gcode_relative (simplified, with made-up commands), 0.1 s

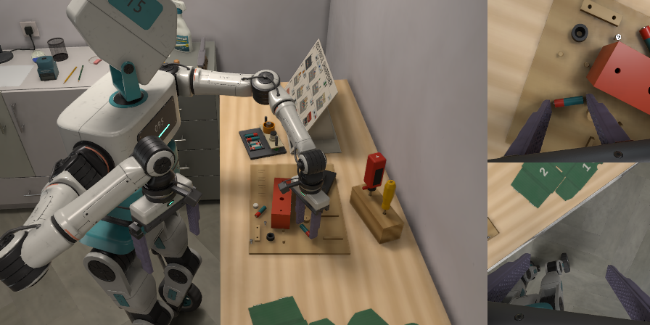R 330 -310 301, 0 0 -100, -36 -93 0, 128. L 554 85 32, 0 0 -100, -75 66 0, 60. Base. Camera 722 -875 1094, -27 72 -64, 94 34 -3

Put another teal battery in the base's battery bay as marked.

T2 G91 G1 X-0.2 Y0.1 Z-0.6
